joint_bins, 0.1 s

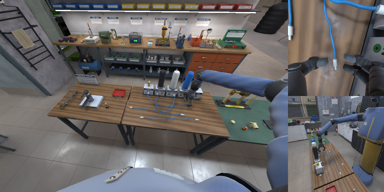R joints 77 48 -100 78 -69 -5 120, 817 -440 31, 0 1 -100, 100 1 0, 40, tips 0 -32 159, 15 30 161, -15 30 160. Torso joints 843. Base. Camera 137 -5 858, 68 3 -74, 4 -100 -1

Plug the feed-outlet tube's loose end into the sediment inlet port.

127 128 127 128 130 127 121 49 128 128 128 128 128 128 128 128 128 128 128 128 128
